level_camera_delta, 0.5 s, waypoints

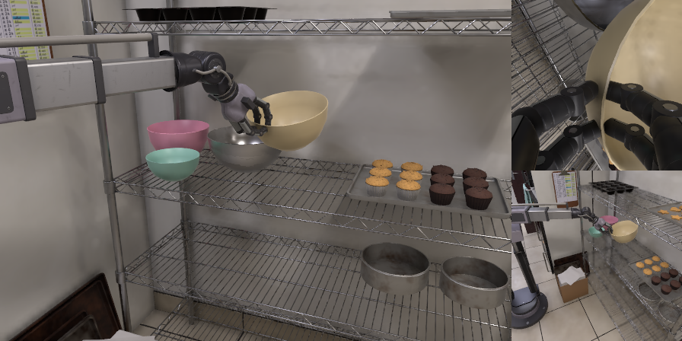R 7 264 1120, 49 68 54, 48 -73 49, 0, tips 19 -5 146, 18 10 147, -18 13 145, -18 -1 144. Camera 448, 0 32 95, 100 1 0

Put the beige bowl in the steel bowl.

R431495592501487496500t500517491i500474485m500480490r500517490
